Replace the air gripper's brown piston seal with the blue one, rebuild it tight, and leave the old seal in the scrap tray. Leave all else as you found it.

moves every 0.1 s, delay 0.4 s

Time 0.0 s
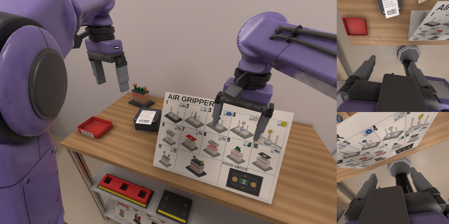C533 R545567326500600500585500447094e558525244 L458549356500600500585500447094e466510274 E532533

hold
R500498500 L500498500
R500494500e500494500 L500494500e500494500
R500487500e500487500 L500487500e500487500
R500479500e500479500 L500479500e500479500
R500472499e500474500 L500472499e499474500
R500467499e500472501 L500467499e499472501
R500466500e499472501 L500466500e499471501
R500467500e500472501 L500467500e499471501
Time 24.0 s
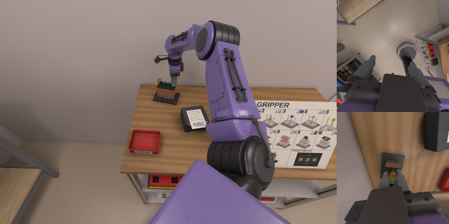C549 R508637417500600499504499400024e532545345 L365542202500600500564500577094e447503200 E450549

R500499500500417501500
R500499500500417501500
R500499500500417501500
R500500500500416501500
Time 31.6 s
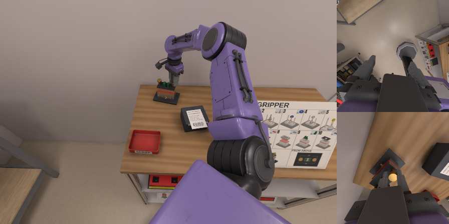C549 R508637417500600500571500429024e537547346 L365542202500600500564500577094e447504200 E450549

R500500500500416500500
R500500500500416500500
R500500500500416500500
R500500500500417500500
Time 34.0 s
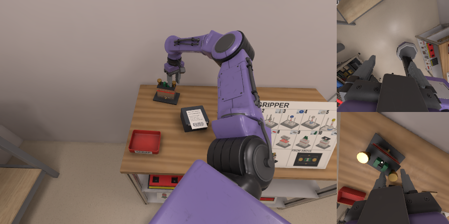C549 R508637417500600500589500546042e546554348 L365543202500600500564500577094e447504200 E450549

R500500500500583500500
R500500500500584500500
R500499500500584499500e481491496
R500499500500575499473
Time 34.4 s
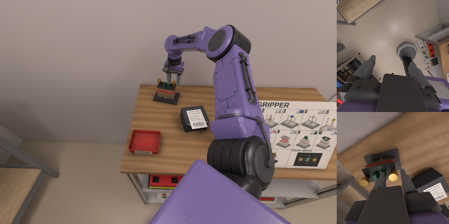C549 R508637417500600499591500459042e541550347 L365542202500600500564500577094e447503200 E450549

R501499500500533500500
R501500500500485500500
R500500500500447500500
R500500500501427500500
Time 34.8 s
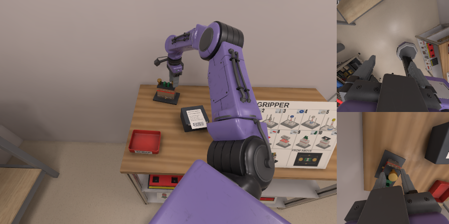C549 R508637417500600499525499403042e535547346 L365542202500600500564500577094e447504200 E450549

R500500500500420501500e522510503
R500500500500418501500
R500500500500417501500
R500500500500417501500
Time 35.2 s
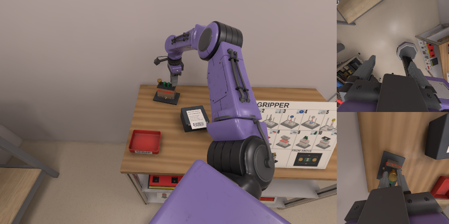C549 R508637417500600499534499406024e534546346 L365543202500600500564500577094e447504200 E450549

R500500500500416501500e520514503
R500500500500416501500
R500500500500416501500
R500500500500417500500
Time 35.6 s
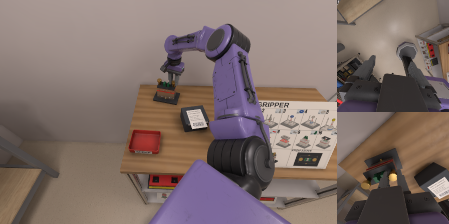C549 R508637417501600500594499467024e540549347 L365542202500600500564500577094e447504200 E450549

R500500500499417500500
R500500500499417500500e510514502
R500500500499417500500
R500500500499425500500
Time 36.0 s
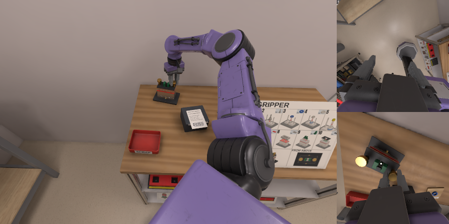C549 R508637417500600500585500553024e546553348 L365542202500600500564500577094e447504200 E450549

R500500500500466501500
R500500500500514500518
R500500500500553500500e496494499
R500500500500573500500
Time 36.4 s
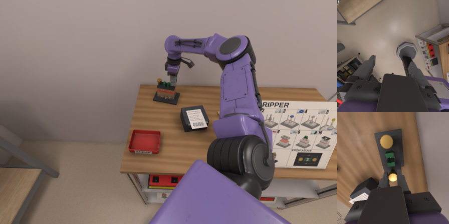C549 R508637417500600500512500599024e549557348 L365542202500600500564500577094e447504200 E450549

R500500500500580500500
R500500500500582500500
R500499500500583500500e489489498
R500499500500584500500
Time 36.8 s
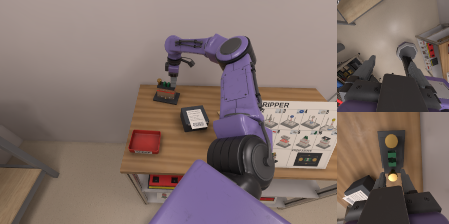C549 R508637417500600500521500598042e549557348 L365542202500600500564500577094e447504200 E450549

R500500500500584500500
R500499500500584500500
R500499500500583500500
R500499500500583500500e483488496
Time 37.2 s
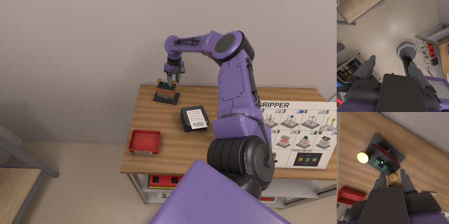C549 R508637417500600500589500546042e546554348 L365542202500600500564500577094e447503200 E450549

R501500500500583500500
R501500500500584500500
R501500500500584500500e482491496
R500499500500575499474
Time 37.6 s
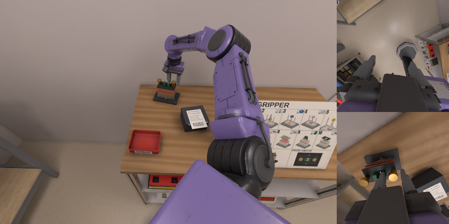C549 R508637417500600499591500459042e541550347 L365542202500600500564500577094e447504200 E450549

R500499500500533499500
R500499500501485500500
R500499500500447500500e516505502
R500499500500427500500
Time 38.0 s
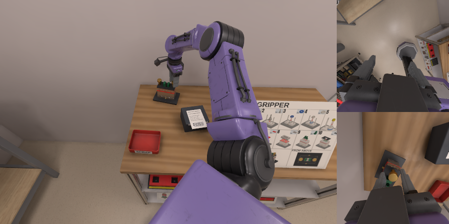C549 R508637417500600499525500403039e535547346 L365542202500600500564500577094e447504200 E450549

R500500500500420500500
R500500500500418501500
R500500500500417501500e520512503
R500500499500417501500
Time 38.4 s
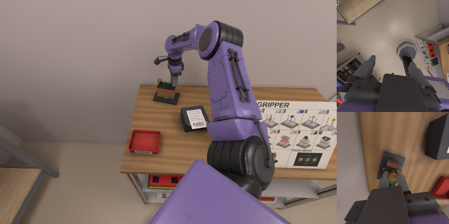C549 R509637417500600500534499406024e534546346 L365542202500600500564500577094e447504200 E450549

R500500499500417500500
R500500499499416500500e517514502
R500500499499416500500
R500500499499416500500
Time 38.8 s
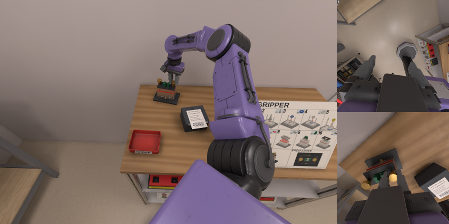C549 R509637417500600500594500467024e540549347 L365542202500600500564500577094e447503200 E450549

R500500499499417500500
R500500499500417500500
R501500500500417500500e512513501
R501500500499421500500
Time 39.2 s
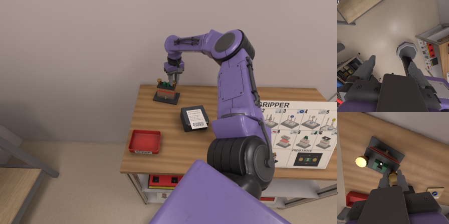C549 R508637417500600500585500553024e545553347 L365542202500600500564500577094e447504199 E450549

R501500500499441500500
hold
hold
hold
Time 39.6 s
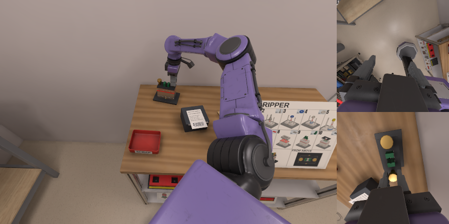C549 R508637417500600500512500599024e549556348 L365542202500600500564500577094e447504200 E450549

hold
hold
R501500500500525500518
R501500500500550500500
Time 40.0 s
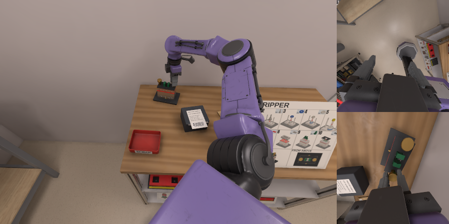C549 R508637417500600500472500596024e551559348 L365543202500600500564500577094e448504200 E450549

R500500500500571500500e494492499
R500500500500579500500
R499499500500582500500
R500499500500583500500
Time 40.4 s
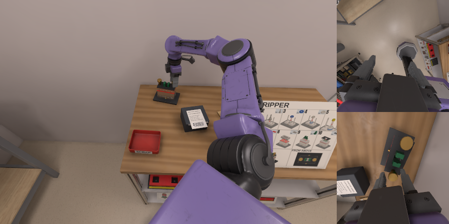C549 R509637417500600500482500598042e550559348 L365542202500600500564500577094e447504200 E450549

R500499500500583500500
R500499500500583500500e488488498
R500500500500583500500
R500499500500584500500
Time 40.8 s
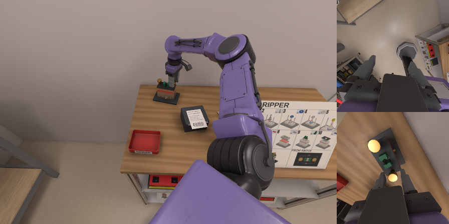C549 R508637417500600500560500580042e548556348 L365542202500600500564500577094e447504200 E450549

R500500500500584500500
R500499500500584500500e484489497
R500499500500583500500
R500499500500583500500
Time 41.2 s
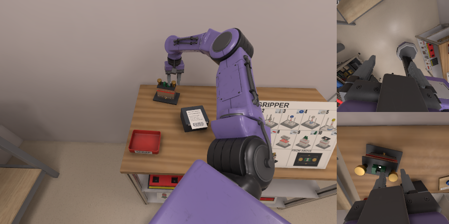C549 R508637417500600500600500503042e544552347 L365543202500600500564500577094e447504200 E450549

R500500500500583500500
R501500500500575500474
R500500500500534500500e493497498
R500499500500486500500
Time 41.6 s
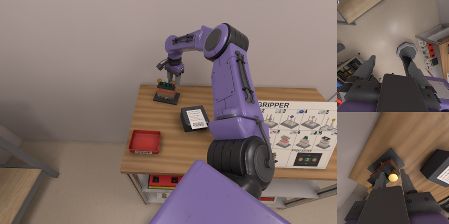C549 R508637417500600500564500424042e539548347 L365543202500600500564500577094e447504200 E450549

R500499500500447500500
R500499500500427500500e521509503
R500499500500419500500
R500499500500417500500
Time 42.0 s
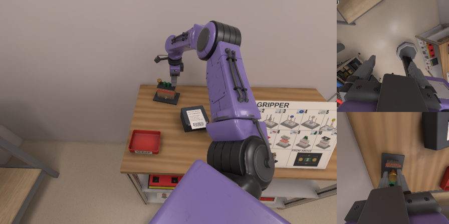C549 R509637417500600500505500400024e533546346 L365543202500600500564500577094e448503200 E450549

R500499500500417501500
R500500500500417501500
R500500500500417501500e518514503
R500500500500417501500
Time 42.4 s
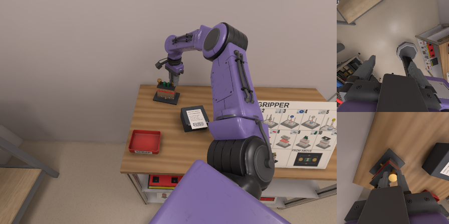C549 R508637417500600500571499429024e538548346 L365542202500600500564500577094e447503200 E450549

R500500500500417501500
R500500500500417501500
R500500500500416500500
R500500500500416500500e512513501
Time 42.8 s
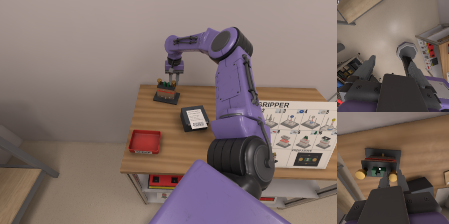C549 R508637417500600500599500511024e543551347 L365542202500600500564500577094e447504200 E450549

R500500500500416500500
R500500500500425500500
R500500500500466500500
R500500500500515500518
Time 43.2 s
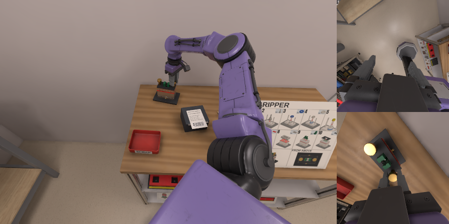C549 R508637417500600500554500584024e547555348 L365542202500600500564500577094e447504200 E450549

R500500500500553500500e496494499
R500500500500573500500
R500499500500580500500
R501499500500583500500
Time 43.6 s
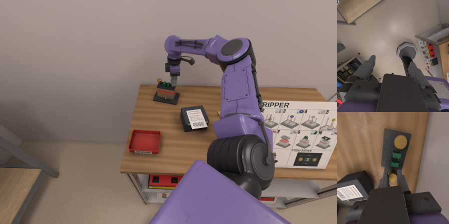C549 R508637417500600500491500600024e550558348 L365542202500600500564500577094e447504200 E450549

R501499500500583500500e489488498
R500499500500583500500
R500500500500583500500
R500500500500584500500e486489498
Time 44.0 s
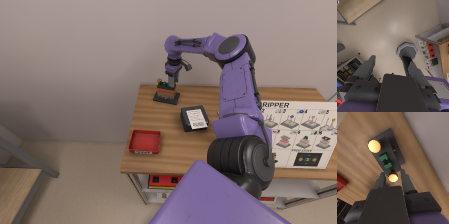C549 R508637417500600500560500580042e548556348 L365542202500600500564500577094e447504200 E450549

R500500500500584500500
R500500500500584500500
R500499500500583500500
R500499500500583500500e481490497
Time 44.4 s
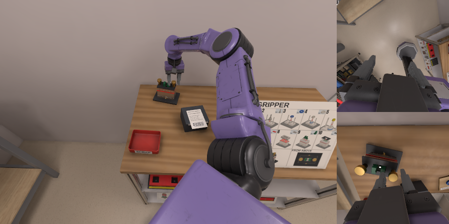C549 R508637417500600500600500503042e544552347 L365542202500600500564500577094e447504200 E450549

R500499500500583500500
R500499500500575500474
R501500500500534499500
R500500500500486500500e505502501
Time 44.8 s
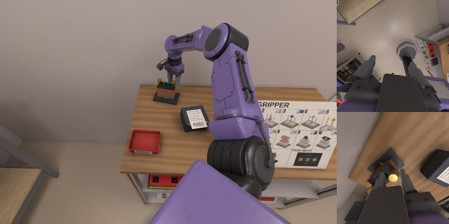C549 R508637417500600500564500424042e539548347 L365542202500600500564500577094e447504200 E450549

R500500500500447500500
R500500500500427500500
R500500500500419500490
R500500500500417500500e521511503
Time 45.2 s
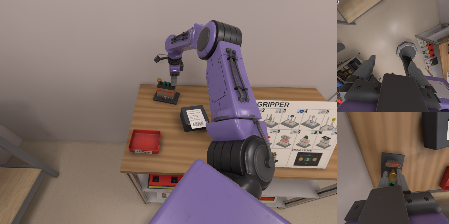C549 R508637417500600500505500400024e533546346 L365542202500600500564500577094e447504200 E450549

R500500500500417500500
R500500500500417500500
R500500500500417500500
R500500500500417500500e517514502
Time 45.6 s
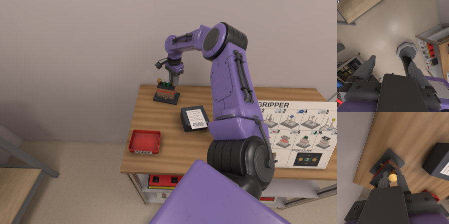C549 R508637417500600500571500429024e538548346 L365542202500600500564500577094e447504200 E450549

R500500500500417500500
R500500500500416501500
R500500500500416500500
R500500500500416500500
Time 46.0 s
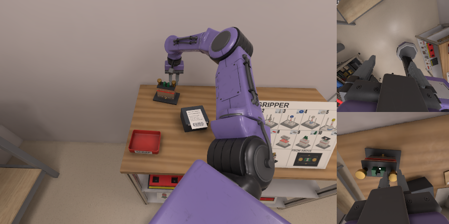C549 R508637417500600500599500511024e543551347 L365543202500600500564500577094e447504200 E450549

R500500500500417500500e510512501
R500500500500417500500
R500500500499417500500
R500500500499416500500
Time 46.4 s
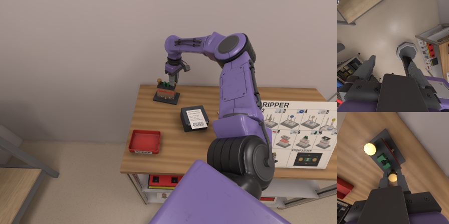C549 R508637417500600500553500584024e548555348 L365542202500600500564500577094e447504200 E450549

R500500500500416500500
R500500500500416501500e508511500
R500500500500417501500
R501500500500421500500
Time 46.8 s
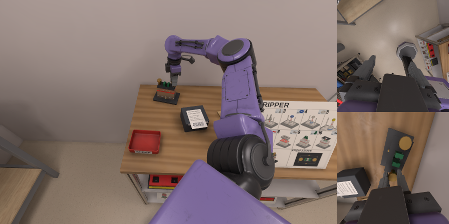C549 R508637417500600500468500595024e550559348 L365542202500600500564500577094e447504200 E450549

R500499500500442500500
R500498500500466500500
R500497500500485500500
hold
